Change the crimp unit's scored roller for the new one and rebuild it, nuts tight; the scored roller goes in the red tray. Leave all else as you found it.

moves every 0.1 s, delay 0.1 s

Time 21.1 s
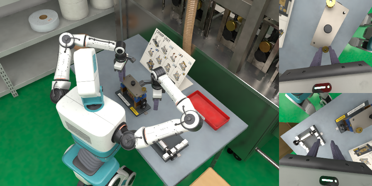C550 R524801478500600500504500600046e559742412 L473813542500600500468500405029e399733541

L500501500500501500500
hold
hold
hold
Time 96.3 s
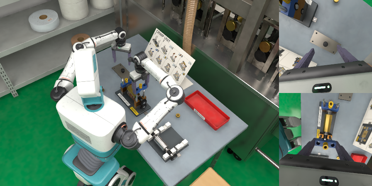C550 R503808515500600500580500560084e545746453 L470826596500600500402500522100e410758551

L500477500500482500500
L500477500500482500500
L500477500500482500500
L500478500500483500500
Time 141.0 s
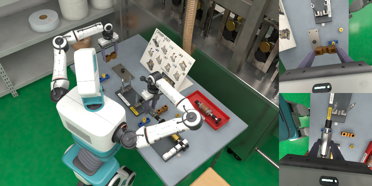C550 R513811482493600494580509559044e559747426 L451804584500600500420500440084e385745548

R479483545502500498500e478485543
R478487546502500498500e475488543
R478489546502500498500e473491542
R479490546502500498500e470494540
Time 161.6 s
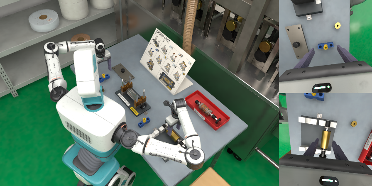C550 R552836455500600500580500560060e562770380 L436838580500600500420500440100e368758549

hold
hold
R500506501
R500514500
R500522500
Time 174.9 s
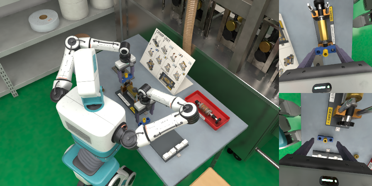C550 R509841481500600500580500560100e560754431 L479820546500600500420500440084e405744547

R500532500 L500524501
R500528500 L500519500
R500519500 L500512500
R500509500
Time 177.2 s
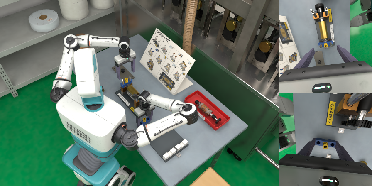C550 R509851482500600500580500560084e561758434 L479807548500600500417500444100e404740545

R496458520500500500490e491478505 L496507519500512500460
R495455524500500500490e488477509 L497508515500510500500
R495455525e487479511 L497510514501509500460
R495456526 L497513518501512500471
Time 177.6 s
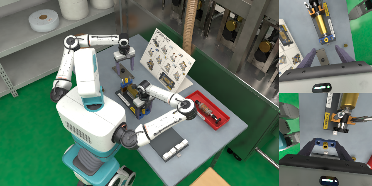C550 R507833490500600500580500560084e556749437 L478810556500600500409500458066e403743547

R495457527 L496517522500515500500
R495458528 L496519524500517500500
R495460529 L496520525500518500500
R494463530 L496519525500518500500
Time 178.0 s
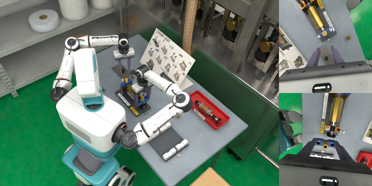C550 R505815502500600500580500560084e550742444 L476817565500600500402500480048e403750550

R495473529 L495519525501518499500e499510504
R496487525 L495520525501518499500
R497500516 L495520525500518500500
R499509508 L496520525500518500500
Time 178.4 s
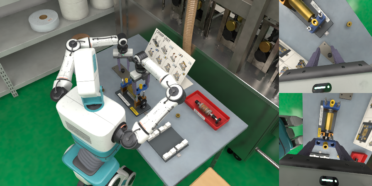C550 R503805514500600500580500560084e543741451 L474826576500600500400500507048e403756551

R500510502 L496519524501518500500
R500505500 L496519525501518500500
L496519525501518500500
L495519525501518500500
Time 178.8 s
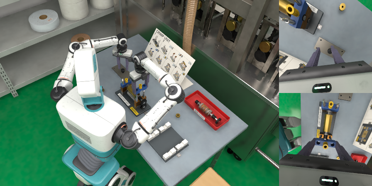C550 R502809515500600500580500560084e544742452 L472834587500600500406500534048e406763553

L496517521500516500500
L498513516500512500500
L498508510501508500500
L499503505
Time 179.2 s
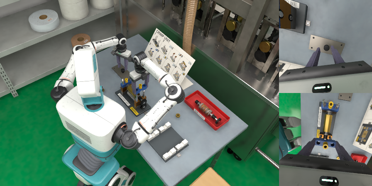C550 R502809515500600500580500560084e544742452 L470841595500600499415500553048e409767553

hold
hold
hold
R500501500
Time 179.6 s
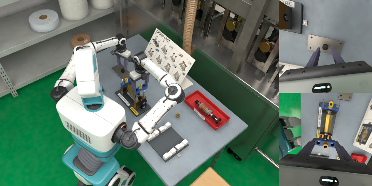C550 R502809515500600500580500560084e544742452 L470842596500600500416500554048e409768553

R500504499
R500509499e500500500
R500513500
R500512500
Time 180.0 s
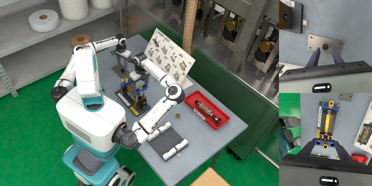C550 R502812515500600500580500560084e544743452 L470841596500600500416500554048e409767553

R500511500
R500508500
R500506500
hold
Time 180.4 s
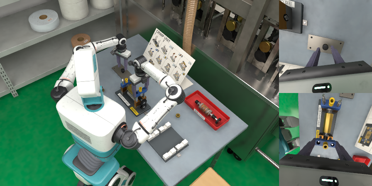C550 R502817515500600500580500560084e545745453 L470841596500600500416500554048e409767553

hold
hold
R500508500 L500505499
R500517500 L500512499
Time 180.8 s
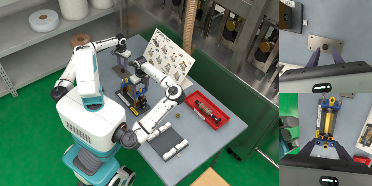C550 R503818515500600500580500560084e545745453 L470842596500600500416500554048e409768553

R500524500 L500518500
R499524500 L500520500e501506500
R499519500 L500518500
R500512499 L501512500
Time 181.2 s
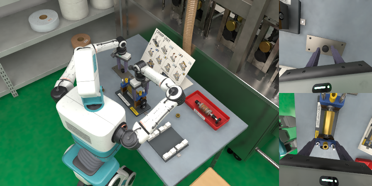C550 R502828515500600500580500560084e546750455 L470849596500600500416500554048e409771553

L500506500
R500501500
hold
hold
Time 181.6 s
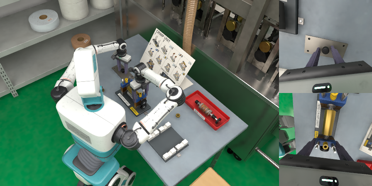C550 R502830515500600500580500560084e546750455 L470852596500600500416500554048e410772553

R500502500500500500516 L500500500500500500460
L500500500500500500460
L500500500500500500460
L500500500500500500460
L500500500500500500490
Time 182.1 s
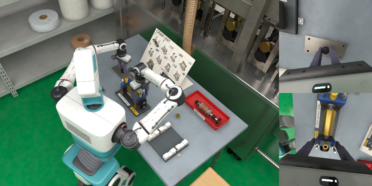C550 R502830515500600500580500560100e546750455 L470852596500600500416500554029e409772553

L500500500500500500490
R500495499 L500495500500500500490
R500486500 L500487500
R500474500 L502474496
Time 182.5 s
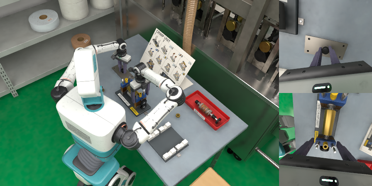C550 R502828515500600500580500560100e546749454 L470850596500600500416500554029e409771553

R500465499 L504463490
R500461499 L505455484
R501461499500499500500e494482494 L506452480e495473496
R507469498500496500460 L507452479e498474495
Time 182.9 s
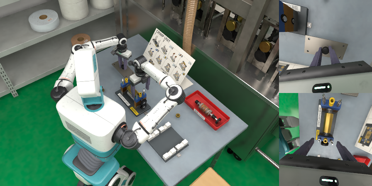C550 R503812515500600500580500560100e544743452 L472832590500600500416500554029e407762552

R516482495500491500460 L507452478e499475494
R525496492500487500460 L507454476e500476493
R531507490500484500461 L508456474e501478492
R532515489500482500500 L510462468e502482493
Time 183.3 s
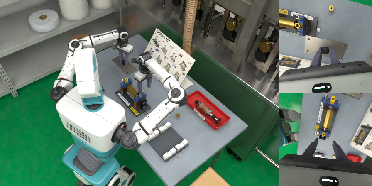C550 R512808512500600500568500573060e549744446 L475813580500600500416500554029e407752549

R532519490500481499500 L513472461e503483493
R531522490500481499500 L514483455e505486494
R531522490499481500500 L515491452e505489494
R530522490499481500500 L515494451e507489493
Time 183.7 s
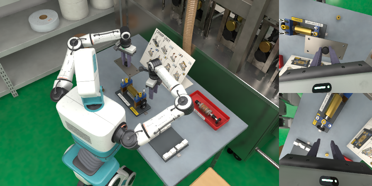C550 R526817507500600500544500590046e556751438 L481805561500600501416499554029e408745547

R531522490500482500500 L516494451e510490492
R531522490501482500500 L515494452e513491492
R530522490500481500500 L515494453e514491491
R530522490500481499500 L513496459e514492491
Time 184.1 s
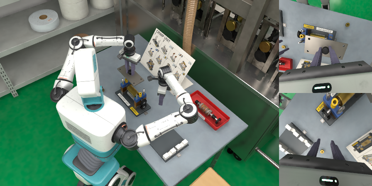C550 R539827503499600500517500598046e562758431 L488803540500600501416500554029e413741543

R530522491500481499500 L509498468e511495493
R530521491500481500500 L506503480e507498496
R531521491500481500500 L503510491e504502500
R531522490500481499500 L501511498
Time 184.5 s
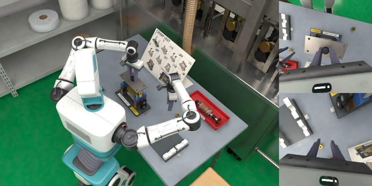C550 R553837499499600500489500599046e565764425 L491805530500600500416500554029e417740541

R530521490500482499500
R525518491500484500500
R519513494500488500500
R512508497500493499500
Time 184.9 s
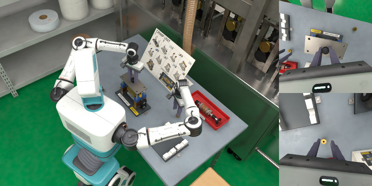C550 R564844495499600500466500594046e566768421 L491806530500600500416500554029e417741541

hold
hold
hold
hold
R500500500 L499501500
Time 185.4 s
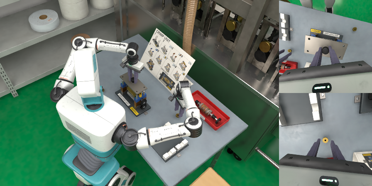C550 R565845495500600500464500593046e566768421 L491806530500600500416500554029e417741541

L499503500
L499504500
L500504500
L500503500
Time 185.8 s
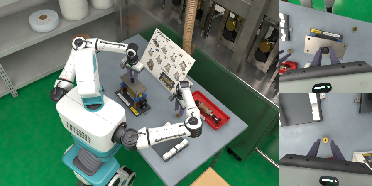C550 R565845495500600500464500593046e566768421 L491808530500600500416500554029e417742542

hold
hold
hold
R500505500 L500504499
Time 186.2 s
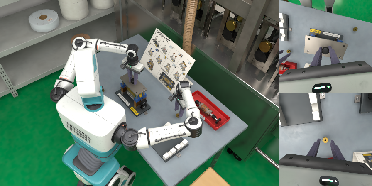C550 R565845495500600500464500593046e566768421 L491809531500600500416500554029e417742542

R500511499 L500510499
R500516499 L500512500
R500518500 L500509500
R500516500 L499505500
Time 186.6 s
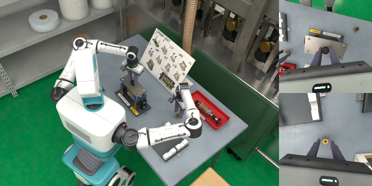C550 R565852495500600500464501593046e566771421 L491814530500600500416500554029e417744543

R500511500
R500506500
hold
hold
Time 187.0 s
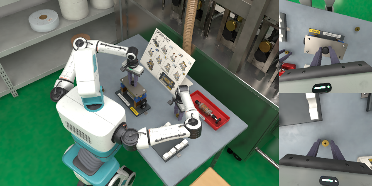C550 R565855495500600500464500593046e566772422 L491814530500600500416500554029e417744543

hold
R500499500501500500460 L500501500500500500519
R500500500501500500460
R500500500500500500460
R500500500499499500460
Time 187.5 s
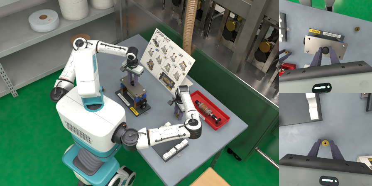C550 R565855495500600500464500593029e566772421 L491814530500600500416500554048e417744543

R500500500500499500490
R500500500500500500490
R500495500500500500490 L500495500
R500486500 L500486500
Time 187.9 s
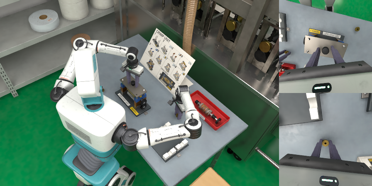C550 R565854495500600500463500593028e566772421 L491814530500600500416500554048e417744543

R495478502500497500500 L498477500500499500500
R486475505500491500500 L496472501500497500500e495486494
R479474509500486500500e497487509 L488478505500493500497
R475475511500483500500e496486512 L477490509500489500500
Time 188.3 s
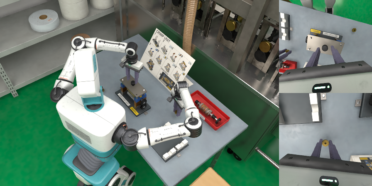C550 R560844497500600500452500588028e566768423 L489804531500600500413500550048e414739542

R473476511500482500500e495487514 L468499512500485500500
R473476511500482500500 L464504513500482500500
R473476511499482501500 L464506513499482501500
R474476512500482501500 L464507513499482501500
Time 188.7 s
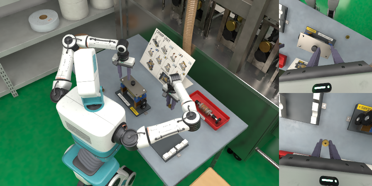C550 R548833502500600500430500572028e563763428 L474805537500600500404500527045e399740545

R474477511500482500500 L465508513500482500500e465501503
R473476511500481500500 L466509512500483500500
R473476511500482500500 L473509509500486501500
R474476512500482500500 L483509507500490501500
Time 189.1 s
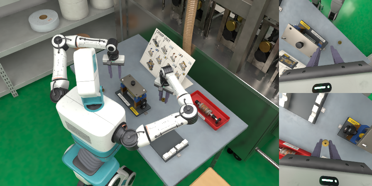C550 R536823507500600500413500550028e560758435 L460808542501600500400501502045e384741546

R474476511500482500500 L488511505500491501500
R474476511500482500500 L488516504500490500500
R474476511500482500500 L485522505500487500500
R475478510500483501500 L481528507500484500500
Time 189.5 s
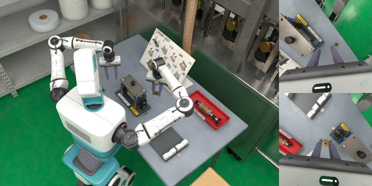C550 R525813512500600500403500524028e555753443 L454815544500600500401500486045e379745547

R480483509500486500500 L480531508500483500500
R485489506500491500500 L480532507500482500500e482511500
R486493506500492500500 L479532507500482500500
R482494508500490500500e490494511 L479531508500482500500
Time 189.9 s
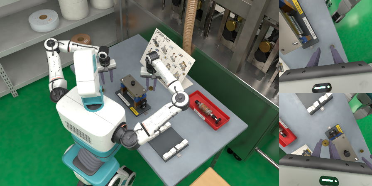C550 R518807515500600500400500507028e551751449 L445829547500600500408500460045e370750547

R478496509500488500500e488494513 L479532508500482500500
R478498509500488500500 L480532507500482500500
R484503507500491500500 L483527506500485500500
R492510504 L488519505500489500500
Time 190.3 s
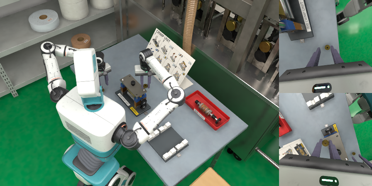C550 R509806518501600500400501491028e546750454 L436842550500600500422500438045e363757547

R497512501 L493511503500493500500
L497505501
L499501500
hold
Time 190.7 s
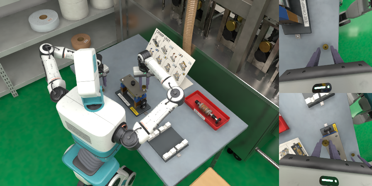C550 R508809519500600500400500490028e546751455 L435845551500600500426500433045e362759547

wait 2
R501502500
R501504501
R501506501
R500506500
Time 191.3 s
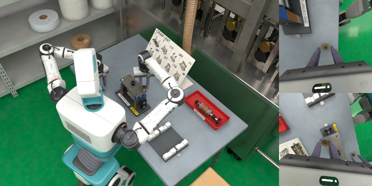C550 R508811519500600500400500490028e547752455 L435845551500600500425500433045e362759547

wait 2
R500500500
hold
R500501500
R500504500
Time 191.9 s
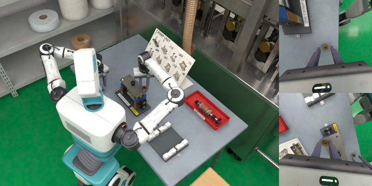C550 R508812519500600500400500490028e547752455 L435845551500600500425500433045e362759547

R500506500500503500500
R500504500500522500500
R500501500500542500500
R501501500500552500500e498491497
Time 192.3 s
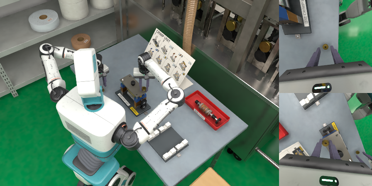C550 R508814519500600500402500522028e547752455 L435845551500600500425500433045e362759547

R501501500500554500500
R501501500500554500500
R501501500500554500500
R501501500500554500500e497489497
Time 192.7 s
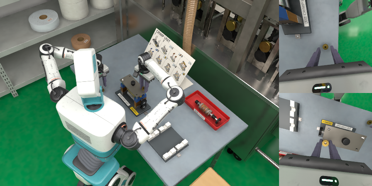C550 R508814519500600500448500586028e546749454 L434845551500600500425500433045e362759547

R501501500500554500500
R501500500500553500500
R501500500500553500500
R501500500500554500500e495488497
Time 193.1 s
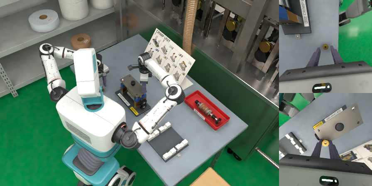C550 R508814519500600500526500597028e544744453 L434845551500600500425500433045e362758547

R501500500500554499500
R501500500500554499500
R501500500500554500500e493487497
R501500500500554500500
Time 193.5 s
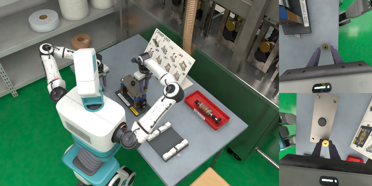C550 R508814519500600500588500548028e541739452 L435845551500600500425500433045e362759547

R501500499500554499500
R501500499500554500500
R501500499500553500500e490486498
R501500500500553499500
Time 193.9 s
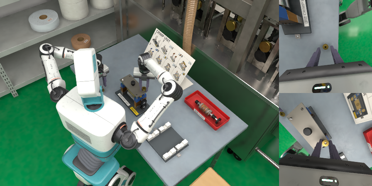C550 R508814519500600500596501470028e538733451 L435845551500600500425500433045e362758547

R501500500500554500500
R501500499500554500500
R501500499499554500500e484485499
R500500499499554500500
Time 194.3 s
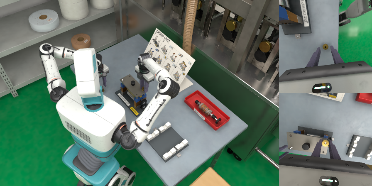C550 R508814519499600500545501411028e533728450 L435845551500600500425500433045e362758547

R501500500500554499500e489491500
R501500500500553499500
R501500500500553500500e496497500
R500500500499554500500
